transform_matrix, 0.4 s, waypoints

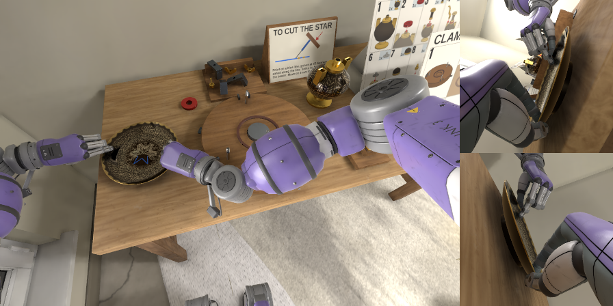R 468 83 29, 72 18 -67, 23 85 47, 0, tips 17 40 124, 16 55 125, 7 44 71, -10 40 63. L 519 267 29, 53 -52 -67, 23 85 -47, 0, tips 17 -38 123, 17 -53 125, 6 -44 72, -10 -40 64. Base. Head -10 58. Camera 150 -12 510, 52 -9 -85, -18 -98 0
right matrix: -0.658 0.228 0.718 0.468 0.491 0.852 0.179 0.083 -0.571 0.470 -0.673 0.029; gripper: 0.000; thumb: 0.017 0.040 0.124; index: 0.016 0.055 0.125; middle: 0.007 0.044 0.071; ring: -0.010 0.040 0.063
left matrix: -0.816 0.234 0.529 0.519 -0.090 0.852 -0.515 0.267 -0.571 -0.468 -0.674 0.029; gripper: 0.000; thumb: 0.017 -0.038 0.123; index: 0.017 -0.053 0.125; middle: 0.006 -0.044 0.072; ring: -0.010 -0.040 0.064
base: 0.000 0.000 0.000
head: -0.176 1.012

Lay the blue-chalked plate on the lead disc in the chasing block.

right matrix: -0.658 0.229 0.718 0.468 0.490 0.854 0.176 0.074 -0.572 0.468 -0.674 0.074; thumb: 0.020 0.076 0.104; index: 0.023 0.022 0.105; middle: 0.007 0.044 0.066; ring: -0.010 0.040 0.059
left matrix: -0.816 0.233 0.530 0.519 -0.089 0.854 -0.513 0.258 -0.572 -0.466 -0.675 0.075; thumb: 0.019 -0.071 0.107; index: 0.023 -0.022 0.107; middle: 0.006 -0.044 0.067; ring: -0.010 -0.040 0.059
head: -0.176 1.011
